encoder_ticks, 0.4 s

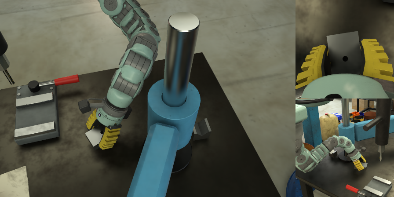R joints -65 9 -27 21 -76 -30 -135, 375 412 43, 52 20 -83, 34 -94 -1, 48. Torso joints 618. Camera 336 800 703, -15 -58 -80, -97 25 0
1304,2154,1744,2289,1180,1704,507,48,618

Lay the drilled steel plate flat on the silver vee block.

1263,2151,1737,2301,1147,1697,495,38,619
